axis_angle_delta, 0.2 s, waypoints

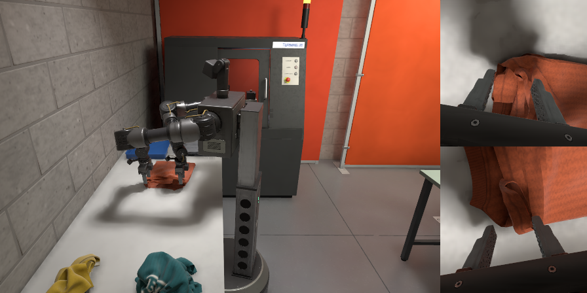R 289 32 54, 5 -16 -99, 15 -97 17, 52. L 496 82 54, 4 -17 -99, 15 -97 17, 52. Base. Camera -327 1499 934, 23 -89 -39, -97 -25 1

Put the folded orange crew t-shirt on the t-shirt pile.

right position: 0.0 0.0 -0.3; rotation: 0.82 0.48 0.31 0.1
left position: 0.0 0.0 -0.3
base: 0.0 0.0 0.0
